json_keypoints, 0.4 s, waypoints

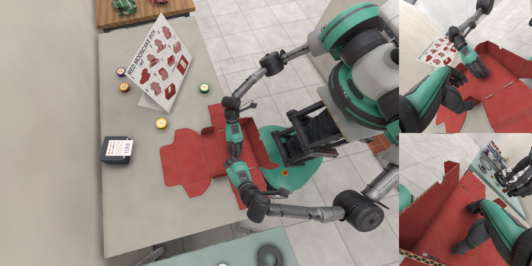R 505 -2 795, 3 3 -100, -1 100 3, 96, tips 16 -12 122, 21 104 125, 4 104 125, -13 105 121, -28 102 103. L 562 156 902, 5 -21 -98, 0 98 -21, 50, tips 15 -14 125, 21 -80 126, 4 -80 126, -12 -79 122, -28 -83 110. Base. Camera 717 283 1639, -6 -40 -91, -98 22 -3
{"right": {"points": [501.6, -5.7, 914.9, 506.2, -60.1, 793.3, 504.6, 55.9, 796.8], "thumb": [15.8, -11.6, 122.3], "index": [21.0, 103.7, 124.8], "middle": [3.9, 103.8, 125.2], "ring": [-12.7, 104.6, 121.4], "little": [-28.0, 102.5, 103.3]}, "left": {"points": [556.0, 181.6, 1018.7, 561.7, 190.3, 894.1, 561.4, 121.5, 909.2], "thumb": [14.9, -14.4, 124.5], "index": [20.8, -79.8, 125.5], "middle": [3.7, -79.8, 125.7], "ring": [-12.4, -79.3, 122.1], "little": [-27.7, -83.0, 109.6]}, "base": [0.0, 0.0, 0.000]}

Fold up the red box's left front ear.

{"right": {"points": [500.0, -6.6, 899.5, 502.4, -57.8, 778.9, 500.4, 47.4, 780.1], "thumb": [19.0, -5.4, 123.4], "middle": [6.1, 95.0, 127.2], "ring": [-12.6, 104.6, 121.4], "little": [-28.1, 102.7, 103.2]}, "left": {"points": [499.1, 202.3, 1025.2, 515.0, 205.6, 894.3, 525.7, 106.2, 938.9], "thumb": [14.9, 5.3, 124.6], "index": [20.8, -99.2, 125.6], "middle": [3.7, -99.2, 125.7], "ring": [-12.4, -99.5, 121.2], "little": [-27.6, -99.7, 105.2]}}
